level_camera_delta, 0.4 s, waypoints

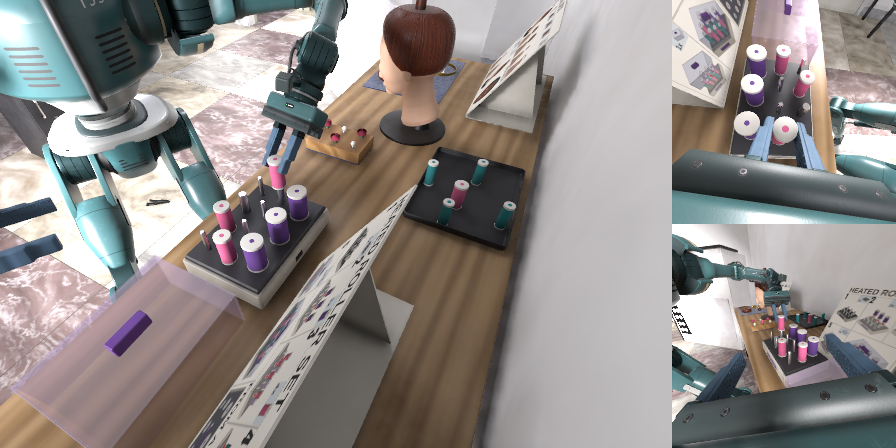R -382 335 315, 79 9 60, 60 -21 -77, 110. L -113 402 534, -39 75 -54, -81 0 59, 28. Base. Camera 550, 0 73 69, 100 0 0

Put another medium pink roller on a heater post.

R500500500 L500506500500500500493 B500500500
